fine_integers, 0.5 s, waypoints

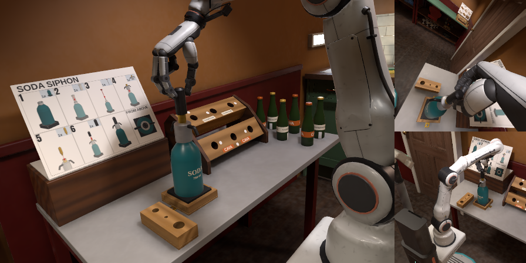R 582 -12 1124, 0 0 -100, 34 94 0, 26, tips 22 41 176, 34 88 178, 9 88 178, -14 61 79, -31 59 72. Base. Camera -41 544 1278, 67 -67 -32, -72 -69 -8
58202,-1161,112364,-5387,-30950,61,2562,2219,4092,17634,3352,8790,17779,859,8776,17759,-1410,6078,7937,-3098,5924,7194,0,0,0

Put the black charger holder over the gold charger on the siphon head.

58341,-1306,111364,-5423,-30974,91,1096,2308,5086,17386,3341,8375,17670,835,8196,17561,-1430,6118,7908,-3018,5865,7292,-6,-3,0
